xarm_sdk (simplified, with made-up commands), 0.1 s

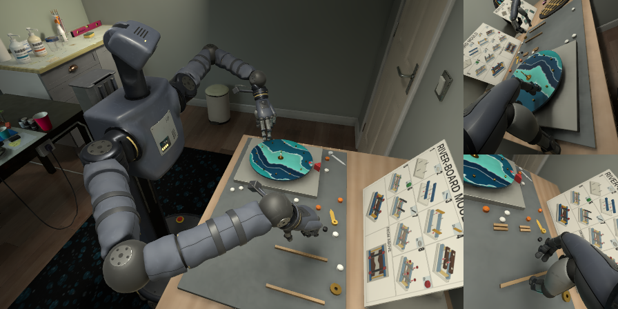R 614 -171 93, 0 0 -100, 62 78 0, 35, tips 15 22 124, 23 72 125, 6 73 125, -10 40 65, -21 39 59. L 400 298 82, 5 -7 -100, -52 85 -9, 96, tips 15 12 123, 24 -105 125, 6 -106 125, -10 -40 66, -21 -39 60. Base. Camera 609 -623 742, -28 72 -64, 95 32 -5
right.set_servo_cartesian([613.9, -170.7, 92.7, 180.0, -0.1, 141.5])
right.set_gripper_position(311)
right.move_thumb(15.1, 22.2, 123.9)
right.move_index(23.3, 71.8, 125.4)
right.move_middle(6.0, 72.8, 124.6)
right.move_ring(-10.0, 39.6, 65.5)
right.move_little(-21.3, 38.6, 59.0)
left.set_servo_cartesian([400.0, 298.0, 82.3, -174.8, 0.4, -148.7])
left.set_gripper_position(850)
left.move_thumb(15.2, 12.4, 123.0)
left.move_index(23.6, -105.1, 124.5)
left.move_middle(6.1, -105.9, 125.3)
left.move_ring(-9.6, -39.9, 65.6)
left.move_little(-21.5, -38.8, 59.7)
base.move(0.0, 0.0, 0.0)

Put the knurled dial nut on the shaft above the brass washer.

right.set_servo_cartesian([655.4, -200.7, 83.0, 180.0, -0.1, 137.0])
right.set_gripper_position(313)
right.move_thumb(15.1, 21.2, 124.9)
right.move_index(23.3, 72.8, 125.4)
right.move_middle(6.0, 72.7, 125.1)
right.move_ring(-10.0, 40.6, 66.0)
right.move_little(-21.3, 38.6, 60.0)
left.set_servo_cartesian([399.1, 299.4, 78.0, -174.8, 0.4, -148.7])
left.move_thumb(15.2, 11.7, 123.5)
left.move_index(23.8, -105.5, 124.9)
left.move_middle(6.0, -106.1, 125.2)
left.move_ring(-9.7, -39.9, 65.5)
left.move_little(-21.3, -38.7, 59.7)
